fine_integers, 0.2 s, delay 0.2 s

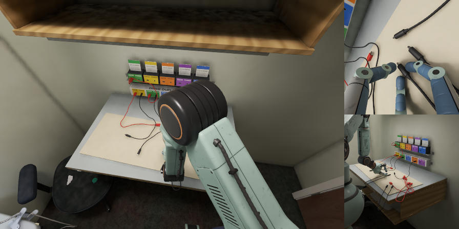R 416 278 843, 75 15 -64, -63 -12 -77, 21, tips 0 -20 147, 17 7 146, -16 7 146. Base. Head 8 50. Camera 45 220 1555, 64 9 -76, 14 -99 0
41633,27767,84311,-18296,15077,-7063,2102,0,-1957,14678,1678,686,14598,-1640,701,14580,0,0,0,1411,8713

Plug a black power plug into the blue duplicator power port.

41757,27812,84067,-18311,15079,-7058,0,0,-1963,14677,-90,17,13868,167,-16,13846,9,24,0,1406,8716
